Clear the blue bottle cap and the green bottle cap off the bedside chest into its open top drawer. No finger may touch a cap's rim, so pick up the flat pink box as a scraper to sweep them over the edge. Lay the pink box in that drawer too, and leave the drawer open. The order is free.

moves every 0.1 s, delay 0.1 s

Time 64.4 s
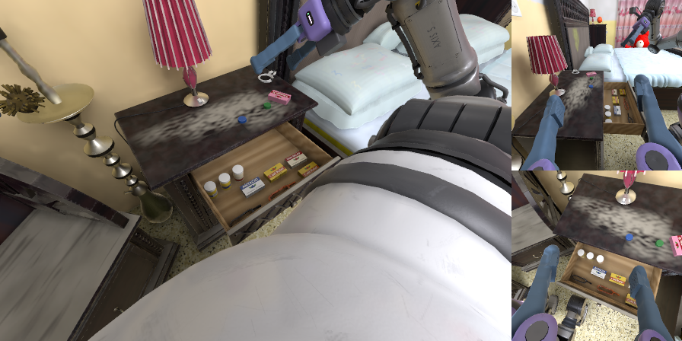C554 R505548351438573528566529570100e599561333 L396547309576507565565476427100e387583211

hold
R501502503
R502506507501499500500
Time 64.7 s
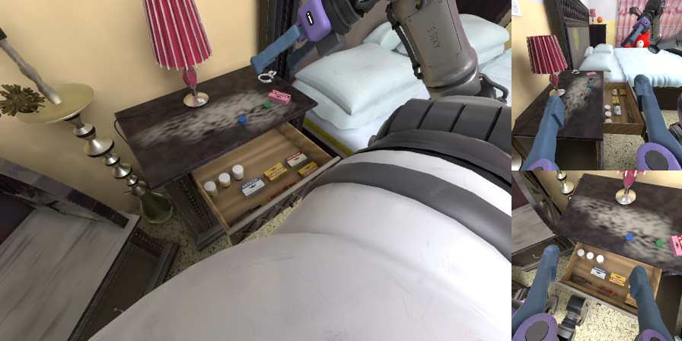C554 R505549352438573528566529570100e599562333 L396547309576507565565476427100e387583211

R504512515502499499500
R506519525503498499500
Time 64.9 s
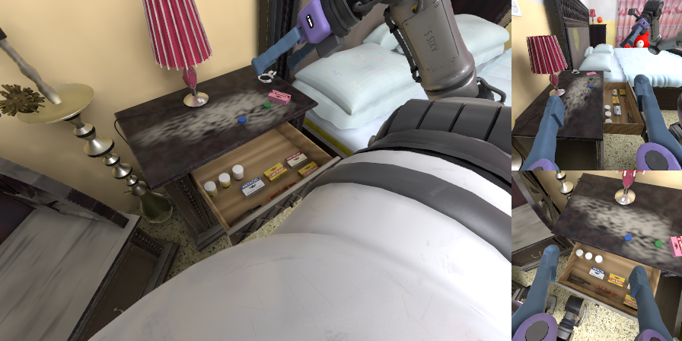C554 R506551355438573529565527571100e600564331 L396547309576507565565476427100e387583211

R508525533503497499500
R510528537503497499500
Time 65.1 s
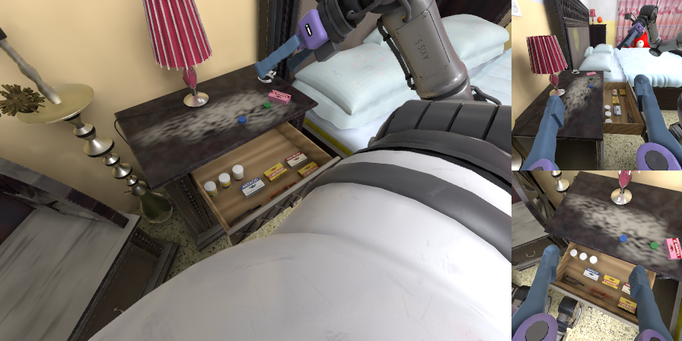C554 R508557362438573529563525573100e600569328 L396547309576507565565476427100e387583211

R511529538504497498500
R510530539505497498500
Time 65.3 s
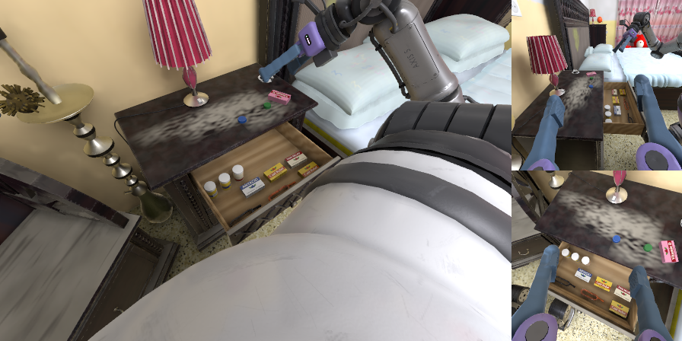C554 R510563371438573529562523575100e600572325 L396547309576507565565476427100e387583211

R510530539505497498500
R510529539504497498500e502502496
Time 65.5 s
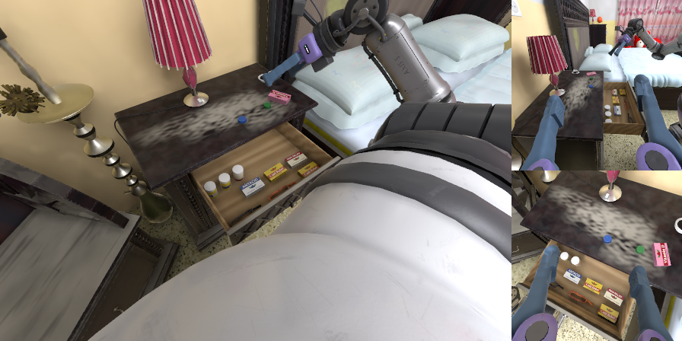C554 R512572382438573530560518578100e600574323 L396547309576507565565476427100e387583211

R510529539504497499500e501499499
R510529539505497499500
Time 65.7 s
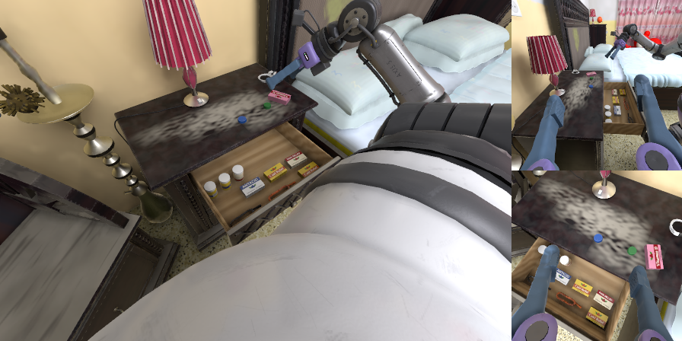C554 R515579390438572530558516580100e600573323 L396547309576507565565476427100e387582211

R510529539505497498500
R510529539505497498500
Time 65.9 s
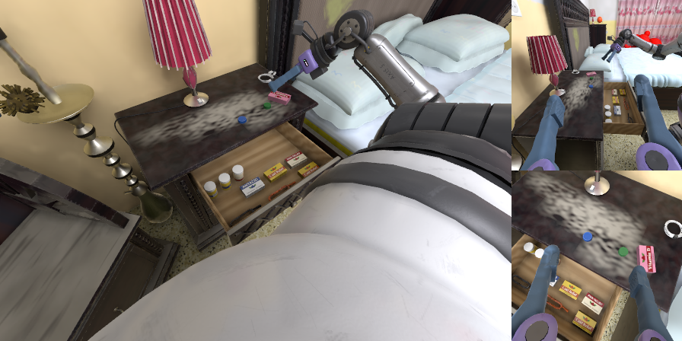C554 R516584397438572531556513582100e600573324 L396547309576507565565476427100e387583211

R510528539504497499500
R510528539504497499500
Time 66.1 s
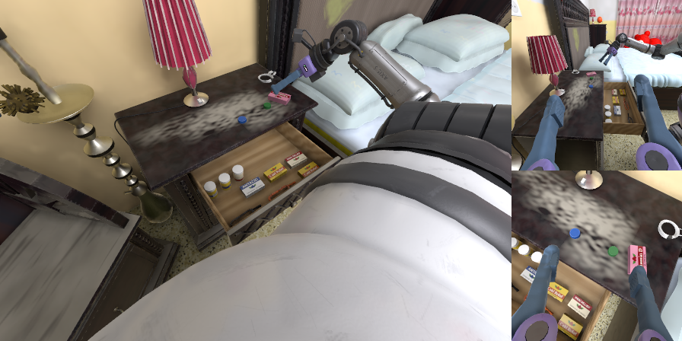C554 R518590405438572531554510584100e599573326 L396547309576507565565476427100e387583211

R510528540505497498500
R510528539505497498500
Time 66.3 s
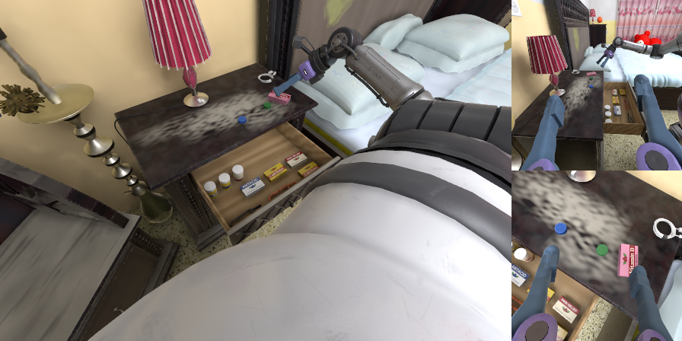C554 R520597414438572532552507585100e596572330 L396547309576507565565476427100e387583211

R509526537504497499500
R508524534504498499500
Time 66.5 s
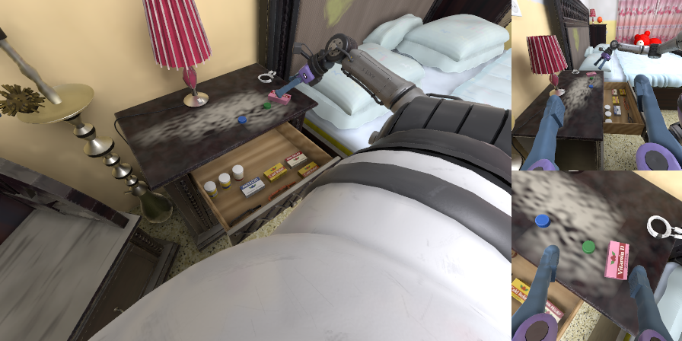C554 R523605424438571532549503587100e593571333 L396547309576507565565476427100e387583211

R507518527504499499500
R504511518502499500500
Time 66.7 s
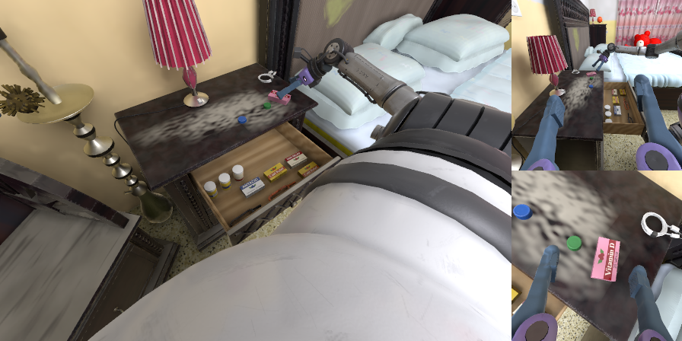C554 R524609429438571533548501588100e590572336 L396547309576507565565476427100e387583211

R501505509501499500500
R500501503
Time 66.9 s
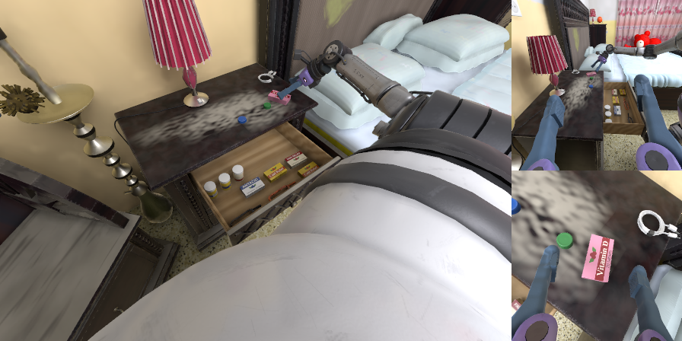C554 R524610431438571533547500588100e588572338 L396547309576507565565476427100e387583211

hold
hold
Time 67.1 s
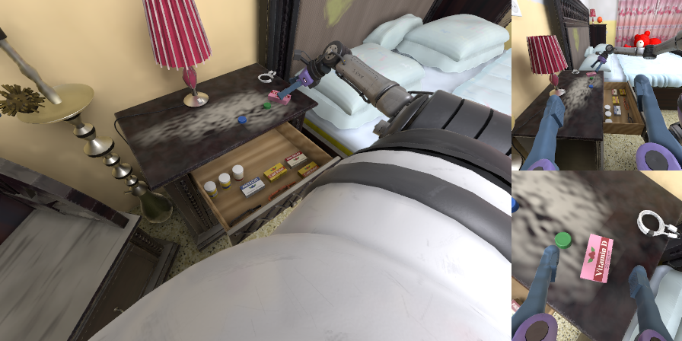C554 R525610431438571533547500588100e588572338 L396547309576507565565476427100e387583211

R500500501500501500466
R497505503
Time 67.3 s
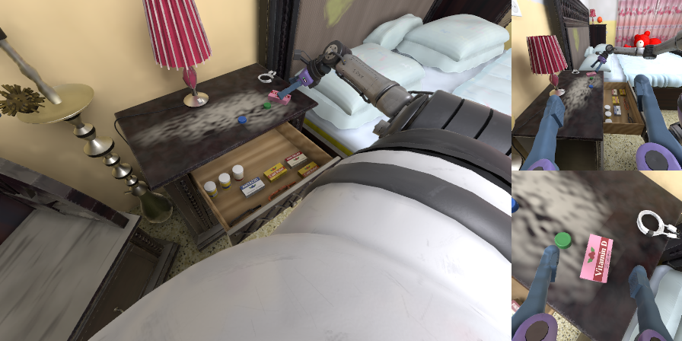C554 R524610431438571534548500588100e588572338 L396547309576507565565476427100e387583211

R494511505
R491517508
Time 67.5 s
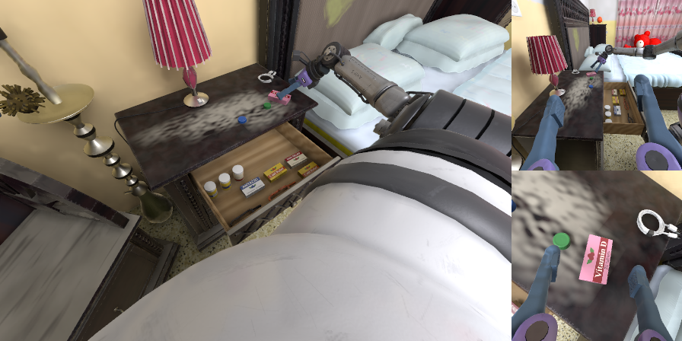C554 R523612432438571534548500588079e586573339 L396547309576507565565476427100e387583211

R489520509
R491517506
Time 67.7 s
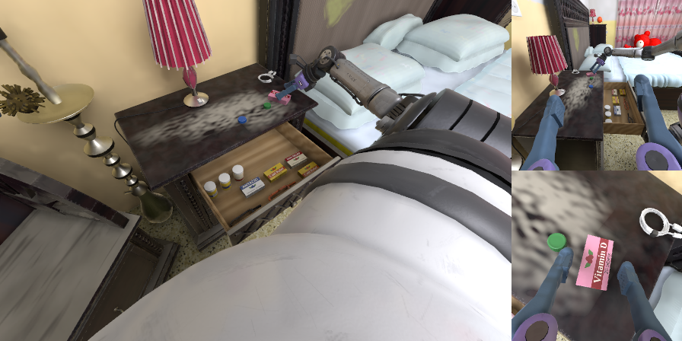C554 R521617434438571534548500588066e582575340 L396547309576507565565476427100e387583211

R495512503
R498506501
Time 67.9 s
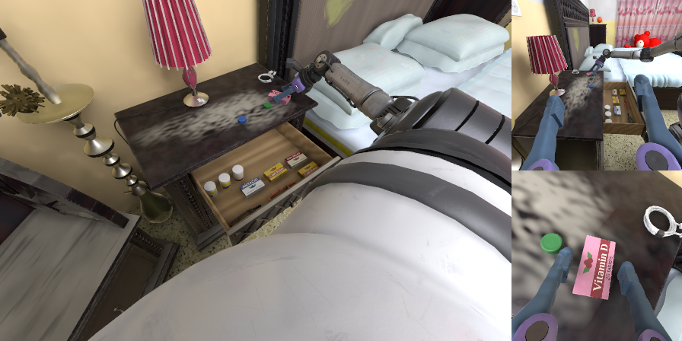C554 R519620435438571533548500588066e580577340 L396547309576507565565476427100e387583211

hold
hold
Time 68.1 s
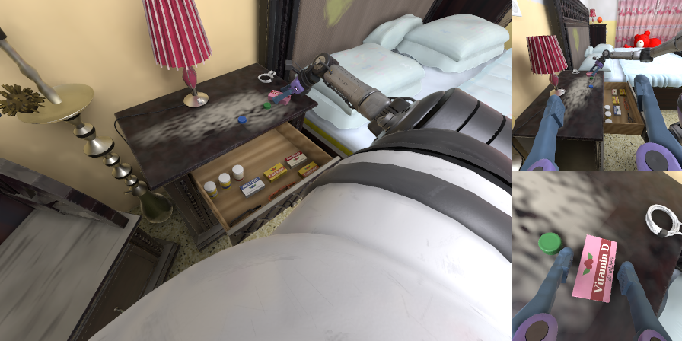C554 R519620435438571534548500588066e580577341 L396547309576507565565476427100e387583211

R500500500501500500478
hold
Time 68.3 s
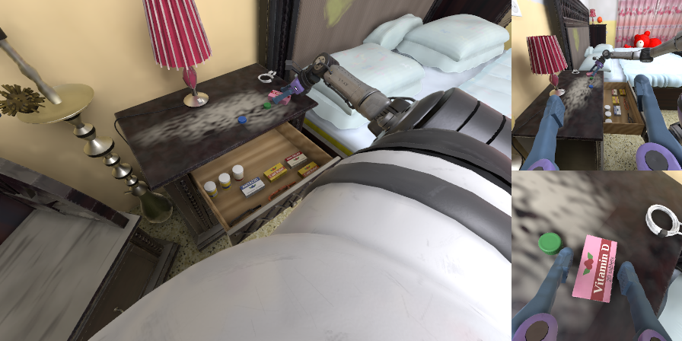C554 R519620435438571534548500588056e580577340 L396547309576507565565476427100e387583211

hold
hold
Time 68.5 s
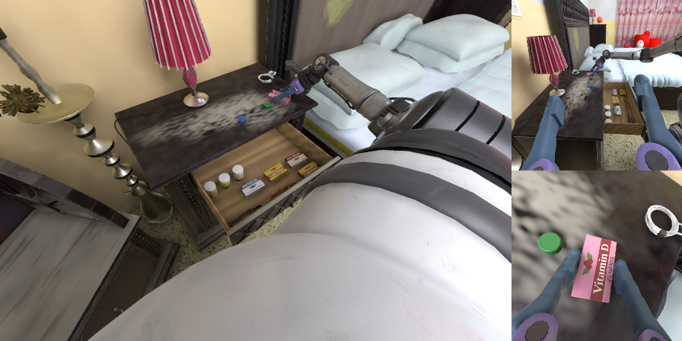C554 R519620435438570534548499588046e580577340 L396547309576507565565476427100e387583211

hold
hold
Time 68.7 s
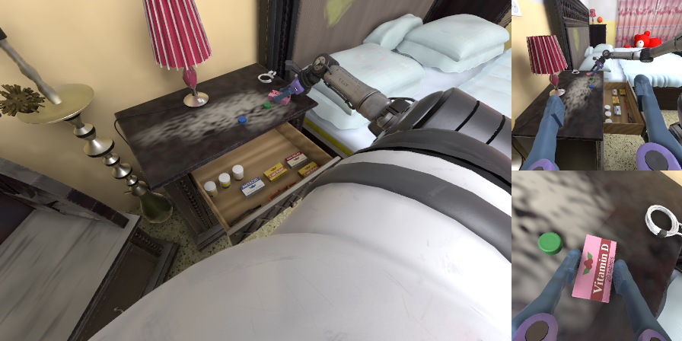C554 R519620435438570534548500588046e580577340 L396547309576507565565476427100e387583211

R499493500
R497487501500501500500
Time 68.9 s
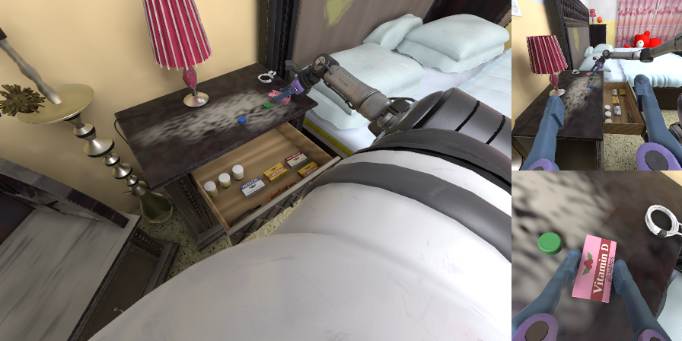C554 R519618435438570534548500588046e580577340 L396547309576507565565476427100e387583211

R490484501500503500500
R481485502500506500500
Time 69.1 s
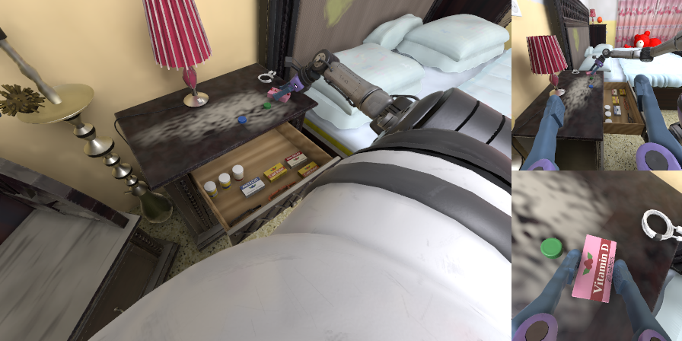C554 R516614435439571536551499586046e581575341 L396547309576507565565476427100e387583211

R469491503500510500500e490504504
R460498504500514500500
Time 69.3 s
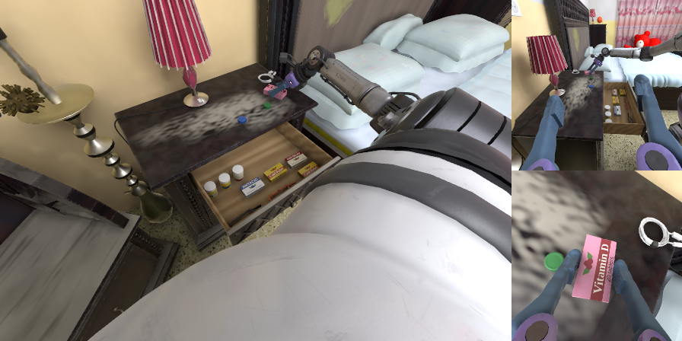C554 R511613436442571540556499583046e579576342 L396547309576507565565476427100e387583211

R458503504499515500500
R462502504500514500500
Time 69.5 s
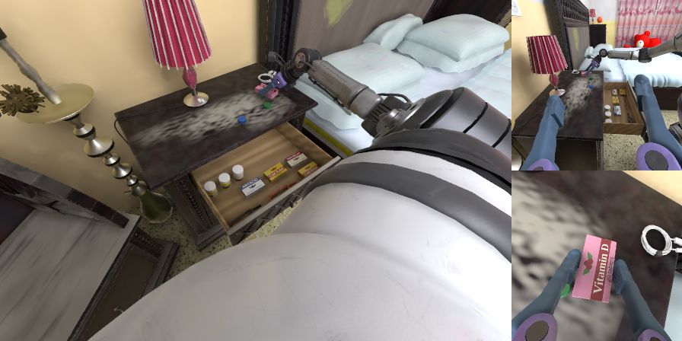C554 R501613437447571546565500576046e573578344 L396547309576507565565476427100e387583211

R472501503501511501500
R483500502500507501500
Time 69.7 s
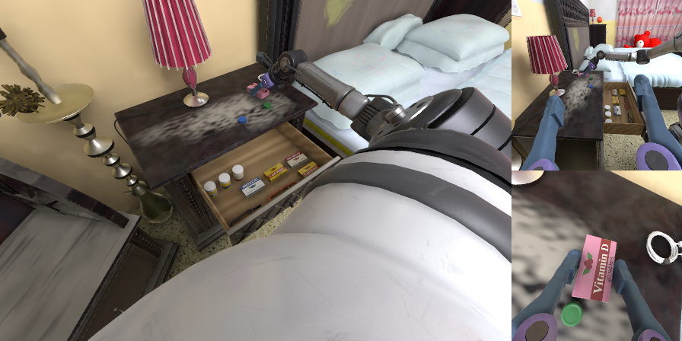C554 R495614437451571551572500570046e569579344 L396547309576507565565476427100e387582211

R492500500500503500500
hold
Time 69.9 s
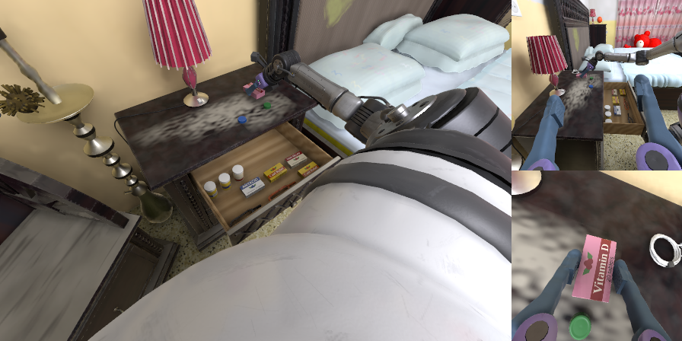C554 R492614437452571552574499568046e567580345 L396547309576507565565476427100e387582211

hold
hold
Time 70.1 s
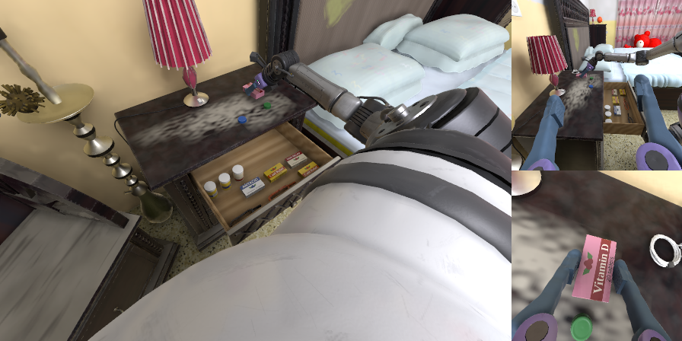C554 R492614437452571552574500568046e567580345 L396547309576507565565476427100e387583211

hold
hold
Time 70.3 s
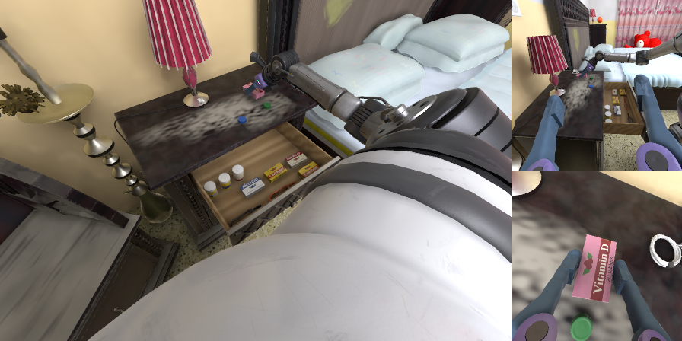C554 R492614437452571552573500568046e567580345 L396547309576507565565476427100e387583211

R501500501
hold
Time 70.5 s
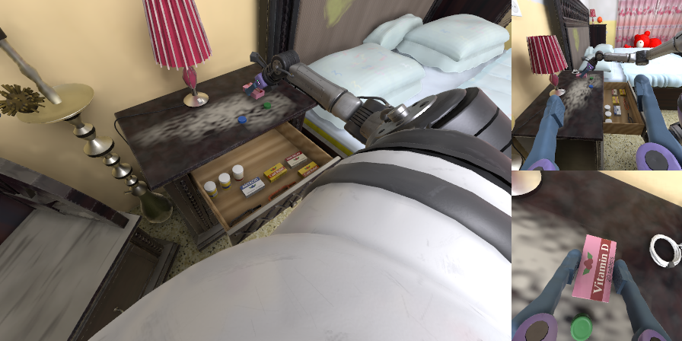C554 R493614438452571552574500568046e567580345 L396547309576507565565476427100e387583211

hold
hold
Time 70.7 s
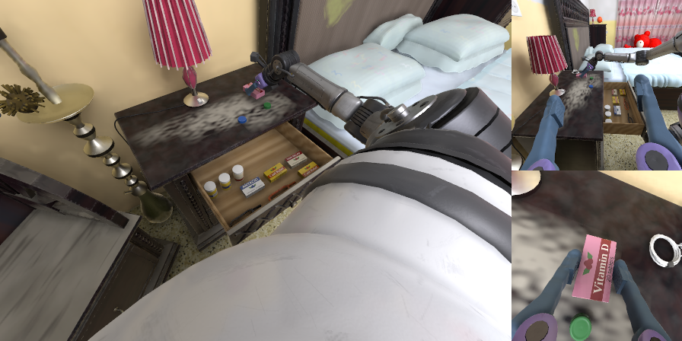C554 R493614438452571552573500568046e567580345 L396547309576507565565476427100e387583211

R501506498
R503512496
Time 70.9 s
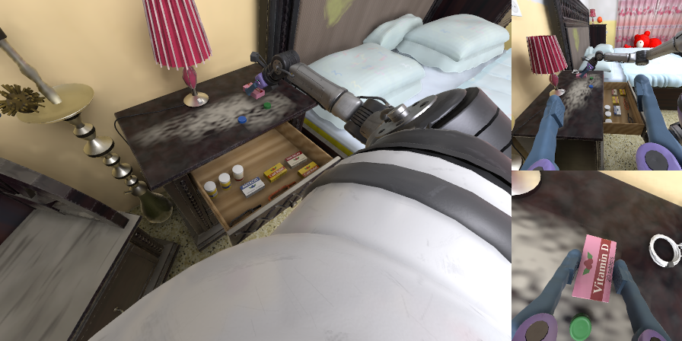C554 R493616437452571552573500568046e567580344 L396547309576507565565476427100e387583211

R508513490
R514509484
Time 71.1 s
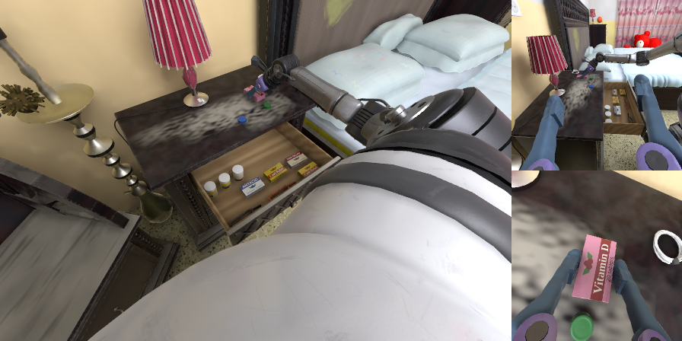C554 R495618434452571552574500568046e570581343 L396547309576507565565476427100e387583211

R520505479
R523502476e532495483
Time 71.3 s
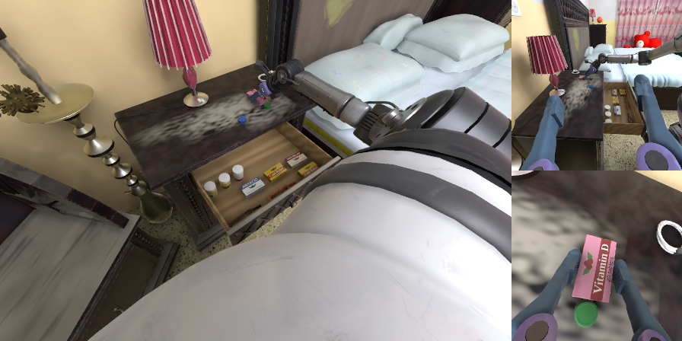C554 R500619429452570552574499568046e576580340 L396547309576507565565476427100e387583211

R523500474
R523500475
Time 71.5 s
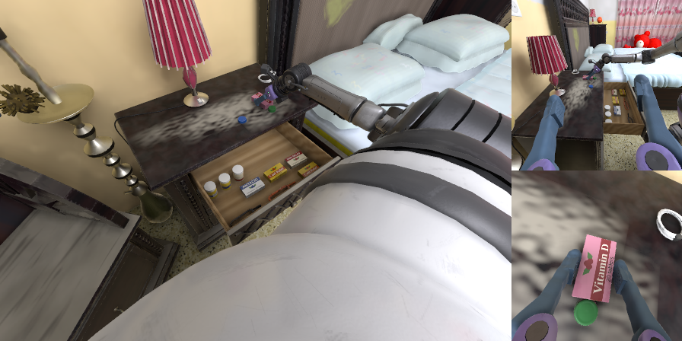C554 R504619425452570553574499568046e584579336 L396547309576507565565477427100e387582211

R520500478
R517500481
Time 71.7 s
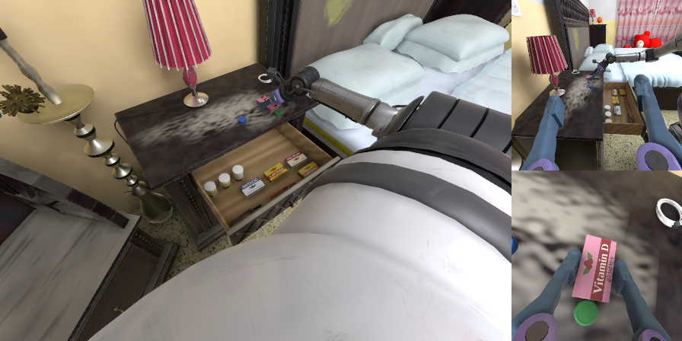C554 R509619420452570553574499568046e590577332 L396548309576507565565476427100e387583211

R514500484
R512500486
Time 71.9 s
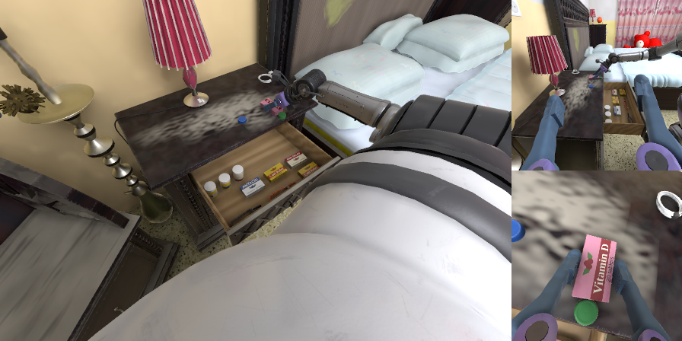C554 R513619415452570552573499568046e594575329 L396548309576507565565476427100e387583211

R512500487
R511500488
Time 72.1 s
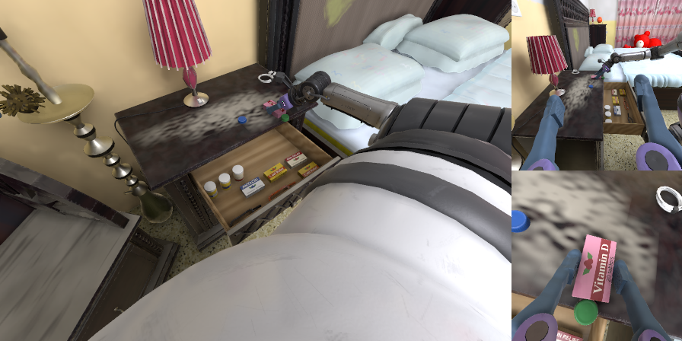C554 R516619412452570552574499568046e597575327 L396548309576507565565476427100e387583211

R507494491
R501488494
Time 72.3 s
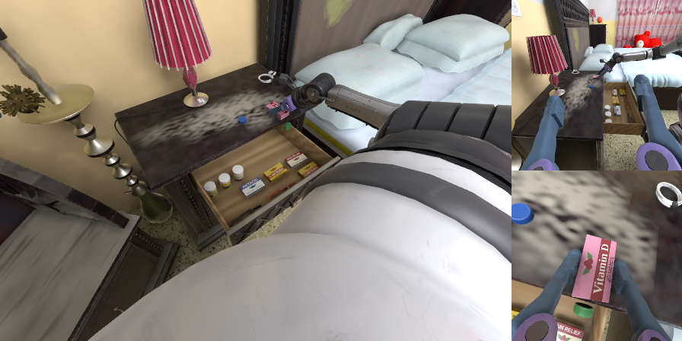C554 R517617411452570552573500568046e599574325 L396548309576507565565476427100e387583211

R489485497500498500500
R477487500500496500500
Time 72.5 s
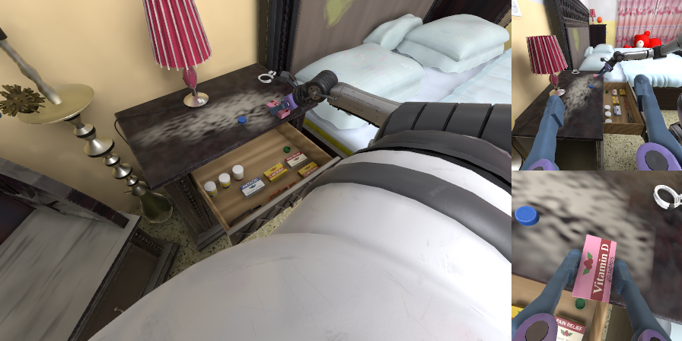C554 R513614410451570551572500569046e599573325 L396548309576507565565476427100e387583211

R464493501500493500500
R454499500500491500500
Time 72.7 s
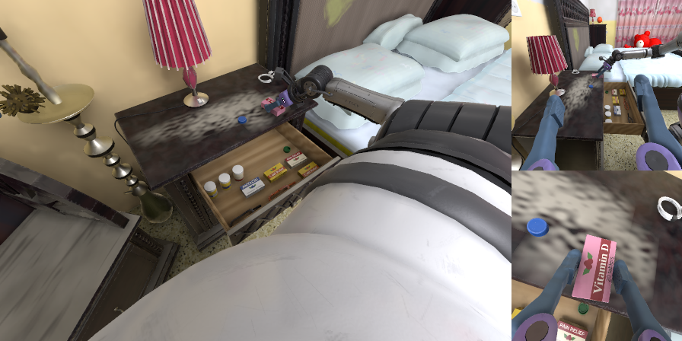C554 R507613410449571549569500572046e595572330 L396548309576507565565476427100e387583211

R449501500500490500500
R448501500500490500500
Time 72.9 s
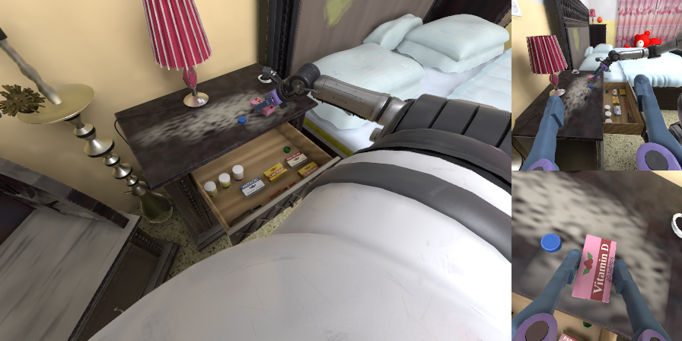C554 R496613410446571545564499577046e589574336 L396548309576507565565476427100e387583211

R448501500500490501500
R447501500500490501500
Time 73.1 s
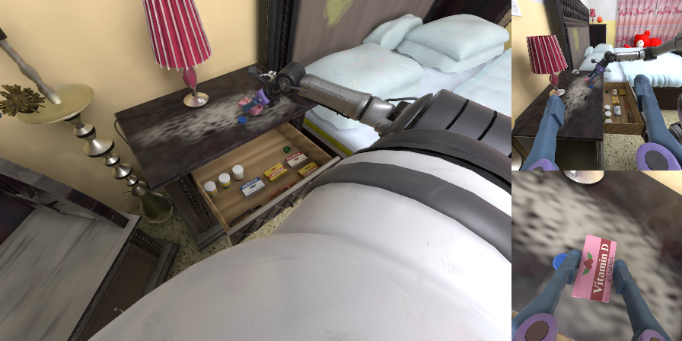C554 R484613410442571541558499582046e580578339 L396548309576507565565476427100e387583211

R450501500500490500500
R456501499500492500500
